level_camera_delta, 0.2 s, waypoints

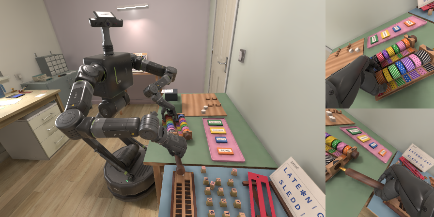R 33 488 491, -1 98 17, 100 0 7, 10, tips 15 30 124, 15 64 125, 7 45 63, -10 43 56, -22 41 51. L 12 506 808, 1 98 -21, -100 0 -7, 27, tips 15 -18 124, 15 -76 126, 6 -43 74, -10 -40 65, -22 -40 59. Base. Camera 547, -3 46 89, 100 6 0

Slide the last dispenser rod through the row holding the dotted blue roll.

R499503514502500500490t501511497i502489497m500500500r500500500l500500500 L500500500500500500494t500496500i500505500m500500499r500500500l500500500 B500500500
